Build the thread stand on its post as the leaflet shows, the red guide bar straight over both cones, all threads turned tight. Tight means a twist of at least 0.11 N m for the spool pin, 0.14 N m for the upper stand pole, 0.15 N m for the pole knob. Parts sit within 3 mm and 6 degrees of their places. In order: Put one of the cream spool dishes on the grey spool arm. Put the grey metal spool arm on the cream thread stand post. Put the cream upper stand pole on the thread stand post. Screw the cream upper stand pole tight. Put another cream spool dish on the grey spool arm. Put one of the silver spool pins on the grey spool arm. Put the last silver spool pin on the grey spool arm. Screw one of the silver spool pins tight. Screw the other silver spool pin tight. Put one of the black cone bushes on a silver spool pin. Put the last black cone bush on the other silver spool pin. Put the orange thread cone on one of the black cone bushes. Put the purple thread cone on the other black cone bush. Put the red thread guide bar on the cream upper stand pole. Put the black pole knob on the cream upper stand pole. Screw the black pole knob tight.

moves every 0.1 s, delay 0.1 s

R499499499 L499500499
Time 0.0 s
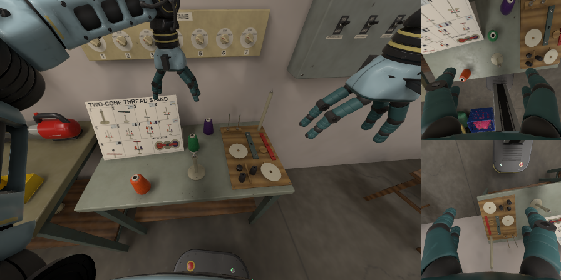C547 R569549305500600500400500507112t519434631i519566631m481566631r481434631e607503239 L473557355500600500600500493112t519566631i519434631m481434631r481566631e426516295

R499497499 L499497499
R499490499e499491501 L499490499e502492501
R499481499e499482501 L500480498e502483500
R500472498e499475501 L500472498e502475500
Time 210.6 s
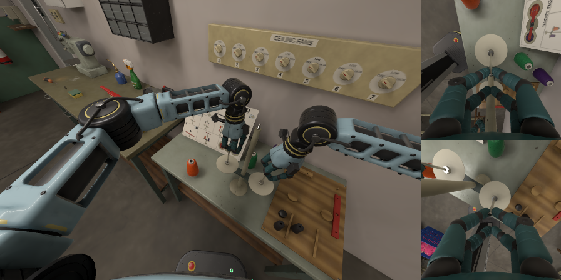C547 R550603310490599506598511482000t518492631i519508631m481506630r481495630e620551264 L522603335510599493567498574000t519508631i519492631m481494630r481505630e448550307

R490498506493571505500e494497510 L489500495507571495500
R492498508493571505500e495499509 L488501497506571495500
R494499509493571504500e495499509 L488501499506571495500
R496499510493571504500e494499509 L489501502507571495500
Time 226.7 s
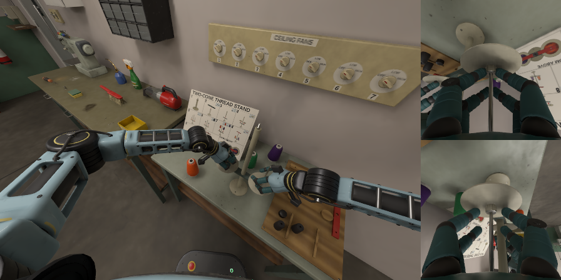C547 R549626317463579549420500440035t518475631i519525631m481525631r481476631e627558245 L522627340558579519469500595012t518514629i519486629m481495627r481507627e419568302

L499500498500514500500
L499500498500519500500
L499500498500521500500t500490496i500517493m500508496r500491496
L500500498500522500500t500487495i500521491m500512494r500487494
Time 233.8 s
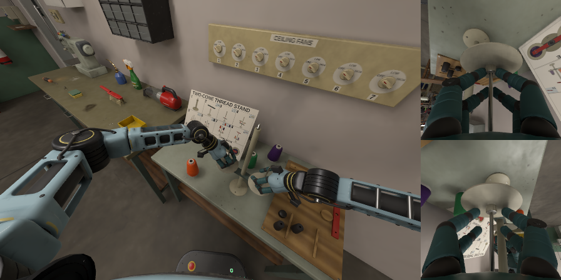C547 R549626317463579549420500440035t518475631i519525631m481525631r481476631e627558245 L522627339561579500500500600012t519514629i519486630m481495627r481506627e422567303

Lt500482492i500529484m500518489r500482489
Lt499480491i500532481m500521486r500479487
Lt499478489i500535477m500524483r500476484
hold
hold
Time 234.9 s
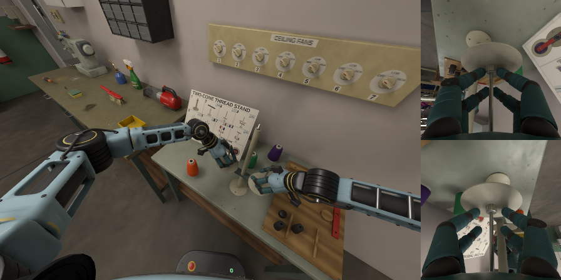C547 R549626317463579549420500440035t518475631i519525631m481525631r481476631e627558245 L522627338561579495508500600018t519517630i519483630m481492627r481509627e424568303

Lt499508501m500486503r500513503
L499499499t500503501i500496500r500510502
Lm500494501
Lt500499500r500504501
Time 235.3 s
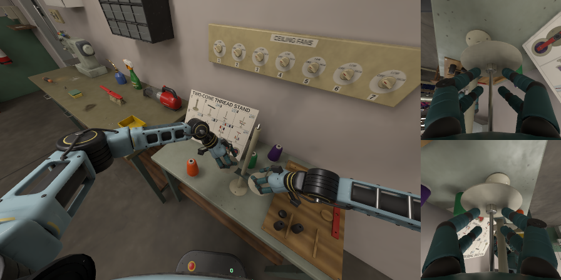C547 R549626317463579549420500440035t518475631i519525631m481525631r481476631e627558245 L522626338561579495508500600035t519526631i519475631m481478630r481522630e424568303

hold
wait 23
R499500499t500510500i500490500m500490500r500509501 L499500499t500491500i500509500m500509500r500491500
R499500498t500512500i500488500m500488500r500511501 L499501499t500489500i500511500m500511500r500488500
R499501498t500512500i500487500m500488500r500511500 Lt500489500i500511500m500511500r500488500
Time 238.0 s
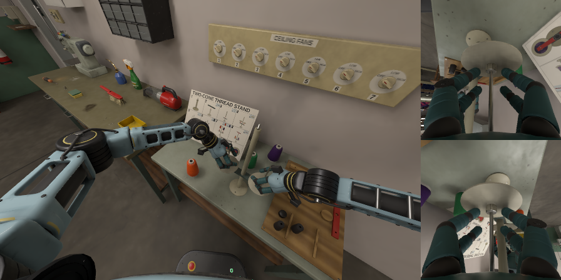C547 R549626317463579549420500440032t518476631i519524631m481524631r481477631e627558245 L522626338561579495508500600032t519524631i519476631m481477631r481524631e424568303

Rt500504499i500493498m500494498r500506498 L499501499t500498499i500503499m500503499r500496499
Rt500511495i500483493m500484493r500517493 L499501499t500491496i500514494m500513494r500486494
Rt500519490i500472484m500474485r500526485 Lt500482491i500526486m500525486r500475486
Rt500523488i500467480m500471482r500529482 Lt500476487i500534478m500533479r500468478
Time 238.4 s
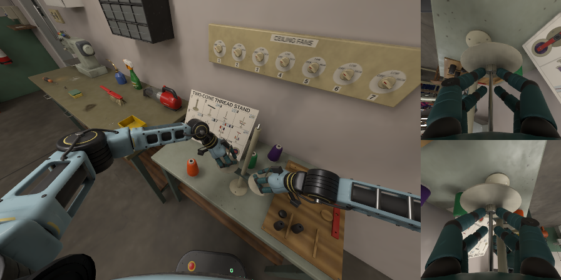C547 R549627317463578549420500440014t518485631i519515631m481511630r481489630e627558245 L522627338561579495508500600015t518516630i519485630m481487630r481513630e424569303

Rt500523487i500466478m500475483r500524483 Lt500478488i500533480m500525484r500476483
Rt500524487i500465478m500474483r500525483 Lt500477488i500534479r500475483
Lm500524484
Rm500475483
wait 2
L498499499501501500500
L498499499501506500500
L498499498501513500500
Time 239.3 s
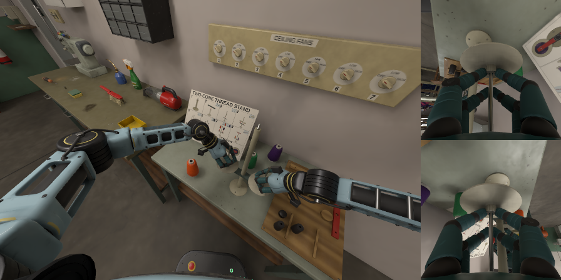C547 R549627317462578549420500439011t518487630i519514630m481505627r481495627e627558245 L522627338561579495508500600011t518513629i519487629m481495626r481505627e424569303

L498499498500518500500
L498499498500520500500
L498499498500521500500
L498499498500521500500
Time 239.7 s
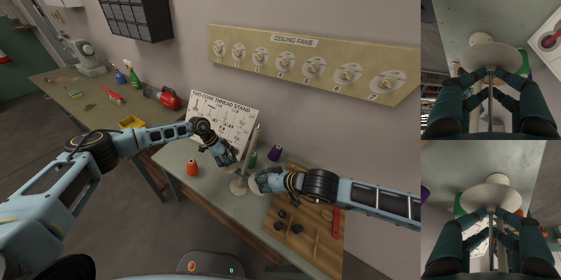C547 R549627317462578549420500439011t518487630i519514630m481505627r481495627e627558245 L522627338559579484525500597011t519513629i519486630m481495626r481505627e427570303

L498499497500521500500
L498499497500520499500
L498499497500514499500t499479490
hold
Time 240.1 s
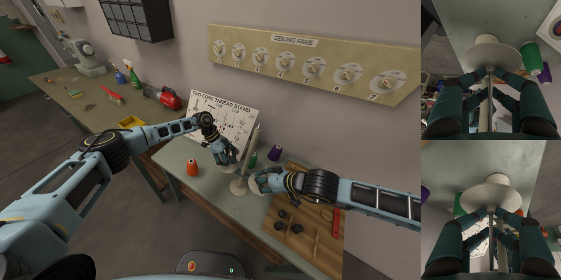C547 R549627317462578549420500439011t518487630i519514630m481505627r481495627e627558245 L522627337554579470548501588011t519513629i519486630m481495626r481505627e434571304

L498500498501503500500
hold
hold
hold
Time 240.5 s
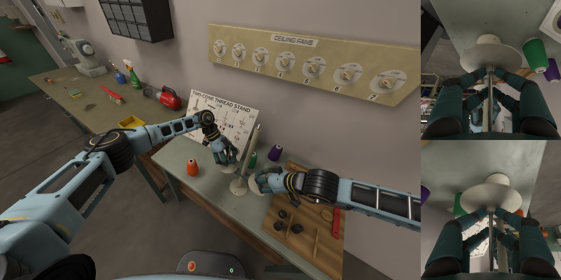C547 R549627317462578549420500439011t518487630i519514630m481505627r481495627e627558245 L522627337552578467553500584011t519513629i519486630m481495626r481505627e436571304

L498499498t500489496i500519491m500513493r500487493
Lt500499500i500499500m500499500r500499500
L499498499t500502500i500498500m500498500r500502500
Lt500504500i500496500m500496500r500504500
L500498498t499509500i500492500m500490501r500512501
Lt499511501i500491500m500487503r500514503
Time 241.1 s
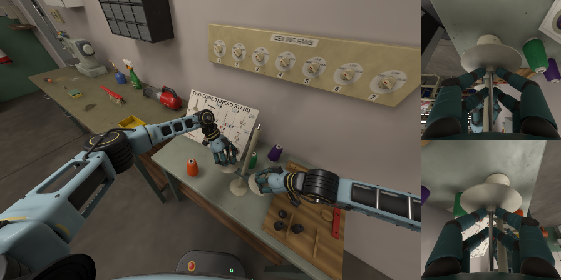C547 R549627317462578549420500439011t518487630i519514630m481505627r481495627e627558245 L522627337552579467554500584017t520516629i519483631m481492627r481507627e437571304

Lt499507501i500493500m500487503r500514503
Lm500490503r500510502
Lt500500501
Lm500496501r500504501
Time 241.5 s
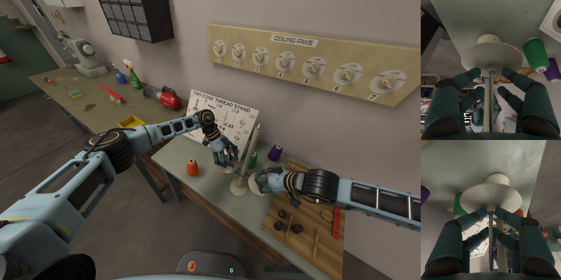C547 R549627317462578549420500439011t518487630i519514630m481505627r481495627e627558245 L522627337552579467554500584034t519525630i519475631m481479630r481521630e436571304

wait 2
R500500499
R500500500t501524487i499465477
R501500500
R501500501
R502500501
R502500502
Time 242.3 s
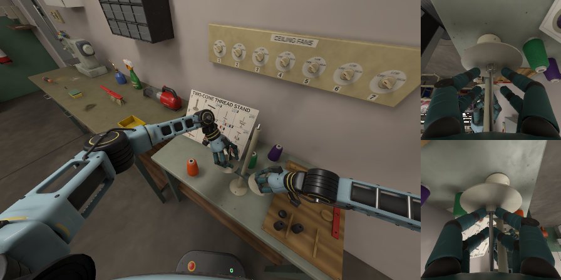C547 R549627317462578549420500439011t519487630i519514630m481505627r481495627e627558245 L522626337552579467554500584034t519525631i519475631m481475631r481525631e436571305

hold
hold
hold
hold
R502500501
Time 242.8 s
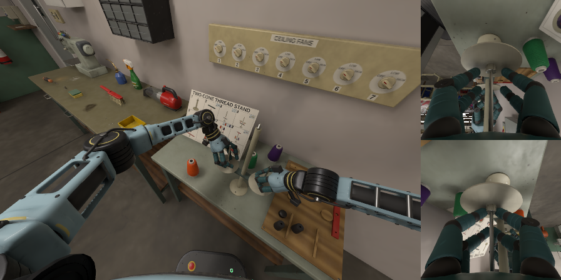C547 R549627318462579549420500439011t519487630i519514630m481505627r481495627e627558246 L522626337552579467554500584034t519525631i519475631m481475631r481525631e437571305

hold
R502500501
R502500502
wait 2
Rt500522489i499464477
hold
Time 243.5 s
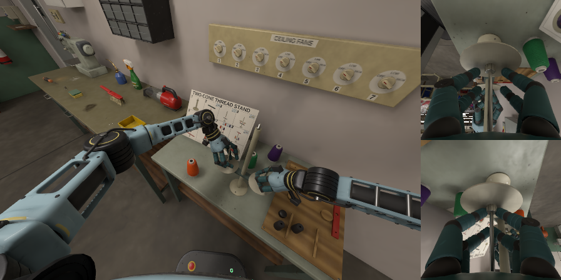C547 R549627318462579549420500439011t519488630i519514630m481505627r481495627e627558246 L522626337552579467554500584034t519525631i519475631m481475631r481525631e437571305

hold
R500499499t500512495i500480491m500486493r500514493
R499499497t501500500i500501500m500499500r500499500
Rt500498500i500502500m500502500r500498500
Rt500496500i500504500m500504500r500496500
Rt500490500i500509500m500513501r500489501
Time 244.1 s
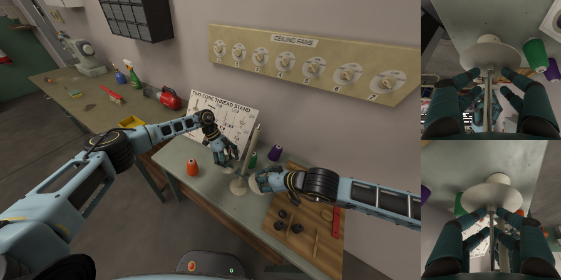C547 R549627317463579549420500440015t519486630i519517631m481506628r481493628e627558245 L522627337552579467554500584034t519525631i519475631m481475631r481525631e436571304

Rt500488500i500511500m500514502r500486502
Rt500492501i500511501m500514503r500487503
Rt500497501i500508500m500509502r500491502
Ri500503500m500506501r500494501
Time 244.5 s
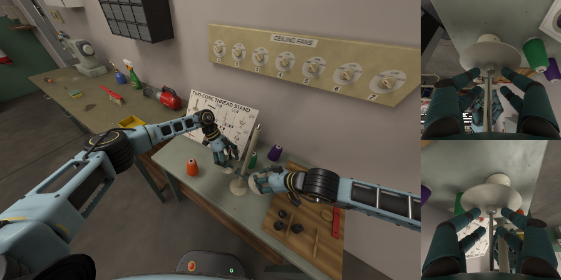C547 R549627317463579549420500440035t519475630i519526631m481519629r481481630e627558245 L522626337552579467554500584034t519525631i519475631m481475631r481525631e436571305

Rm500503501
Ri500496500
hold
Rm500501500
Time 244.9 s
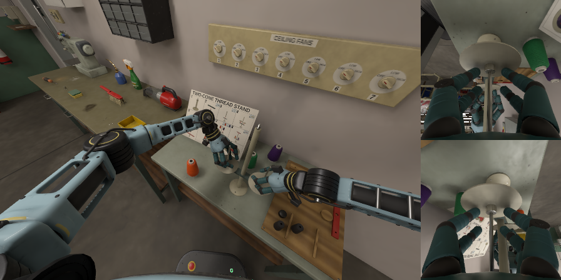C547 R549626317463579549420500440038t519475631i519529631m481524631r481476631e627558245 L522627337552579467554500584034t519525631i519475631m481475631r481525631e436571305

L499500499
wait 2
L499499499
hold
R502497495 L497493501
R509492489 L493482504
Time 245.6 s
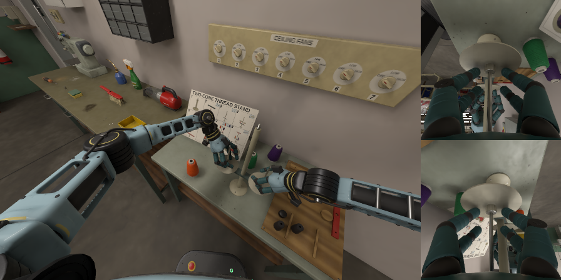C547 R549626317463579549420500440034t519475631i519525631m481525631r481475631e627558245 L522627337552579467554500584034t519525631i519475631m481475631r481525631e436571305

R518489483 L483471510
R526488478 L469466518
R527491478 L462467522
R522494482 L464473521
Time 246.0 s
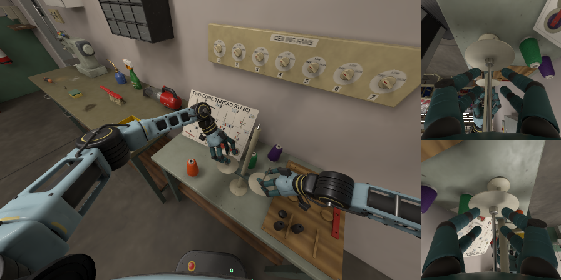C547 R554624312463578550420500440034t519475631i519525631m481525631r481475631e628556236 L517619340552579467554500584034t519525631i519475631m481475631r481525631e433567305

R514496489 L474482515
L486491509
L494496503
hold
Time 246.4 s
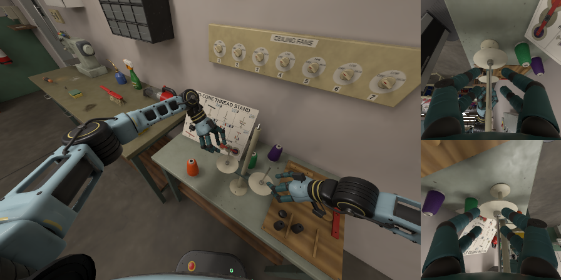C547 R561622308463578550420500440034t519475631i519525631m481525631r481475631e629554226 L507612346552579467554500584034t519525631i519475631m481475631r481525631e430564305

hold
R499499498
L497500498500499501500
L490499495502498503500
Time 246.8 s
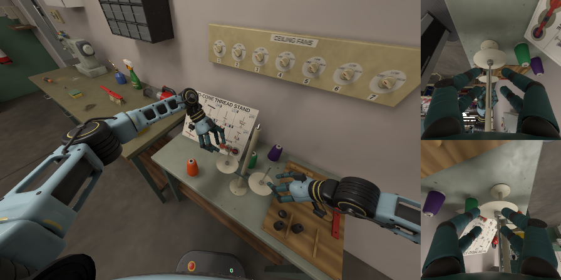C547 R561622308463578550420500440034t519475631i519525631m481525631r481475631e628554226 L507611346552579467554500584034t519525631i519475631m481475631r481525631e430564305

L479499491503495506500
L462498485506492509500
L449498479507489513500
L441497475508487515500
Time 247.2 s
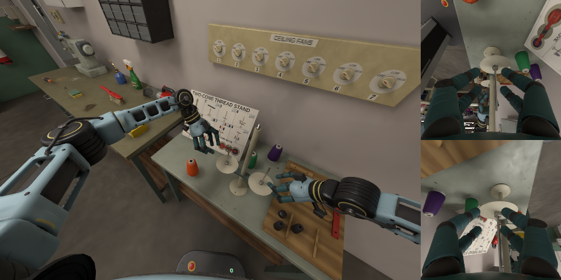C547 R561622308463578549420500440034t519475631i519525631m481525631r481475631e628554225 L499611343548584474548500588034t519525631i519475631m481475631r481525631e421562303

L439497474507486517500
L438498474506486518500
L439498474506486518500
L439498474505487518500
